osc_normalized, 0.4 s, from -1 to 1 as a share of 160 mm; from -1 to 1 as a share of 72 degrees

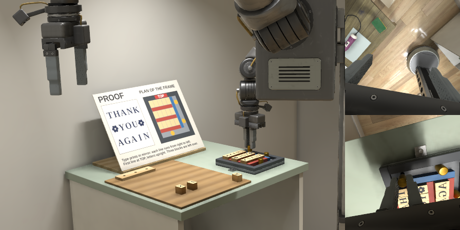R 251 -590 54, 1 -1 -100, -85 53 -1, 16. L 460 470 456, 0 0 -100, 0 -100 0, 110. Camera -31 1496 621, 26 -94 -21, -97 -26 -4

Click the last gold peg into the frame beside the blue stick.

[0.000, 0.003, -0.014, 0.000, 0.000, 0.000, 0.99, 0.000, 0.000, 0.000, 0.000, 0.000, 0.000, -1.00]
